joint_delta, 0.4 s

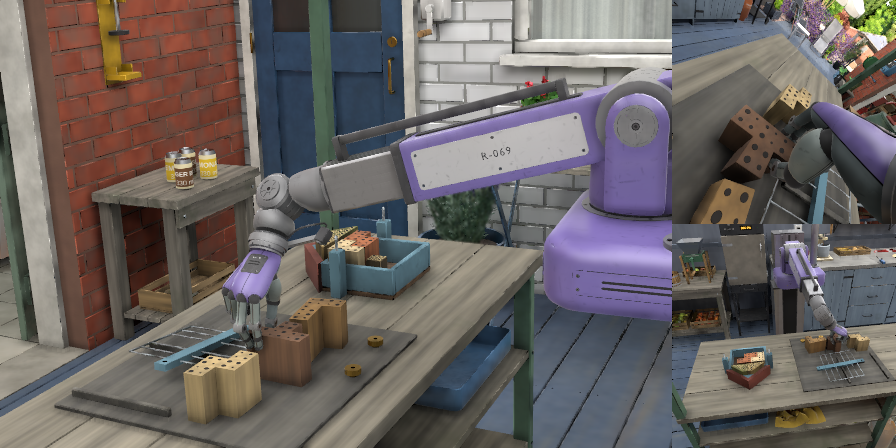R joints -1 75 110 39 -75 -96, 612 125 76, 0 0 -100, 5 100 0, 27, tips 15 27 122, 23 69 123, 6 69 123, -9 30 75, -17 31 66. Torso joints 710. Base. Camera -125 1373 674, 41 -87 -28, -91 -42 -5

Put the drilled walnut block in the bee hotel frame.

R500551489493460532485t502527489i499487497m500485495r500498494l502499493
